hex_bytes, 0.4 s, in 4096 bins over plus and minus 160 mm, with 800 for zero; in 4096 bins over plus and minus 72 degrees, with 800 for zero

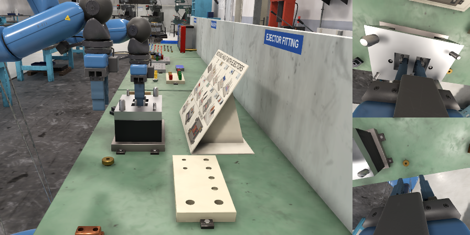R -183 216 776, 0 100 0, 4 0 -100, 43. L -112 274 1011, 0 100 0, 4 0 -100, 23. Base. Camera 398, 1 31 95, 100 -2 0

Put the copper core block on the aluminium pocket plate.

81C95988F80080080093C7F07F46847FF802807C1D800800800
